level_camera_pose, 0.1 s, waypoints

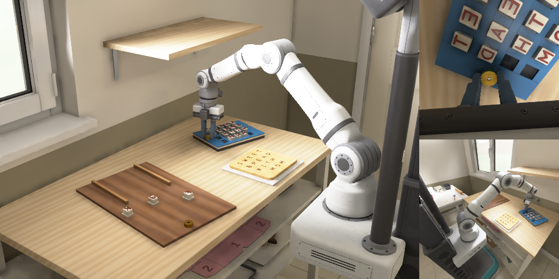R -6 795 1874, 0 100 -2, 91 -1 -41, 24. Base. Camera 834, 0 40 92, 100 0 0
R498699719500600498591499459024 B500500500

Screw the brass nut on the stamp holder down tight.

R499699719500600498568499427000
